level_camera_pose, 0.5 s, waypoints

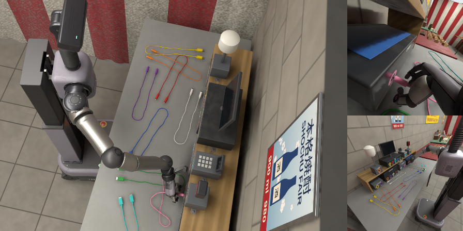R 153 1783 395, 51 85 -12, -25 2 -97, 16, tips 14 19 91, 14 59 91, 5 36 63, -8 33 58. Base. Camera 1816, 6 91 42, 100 -7 0
R538946349551585488475502403016t500500500i500500500m500500500r500500500 B500500500

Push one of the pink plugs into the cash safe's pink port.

R536946349548587489479500402015t500501500m500501500r500501498
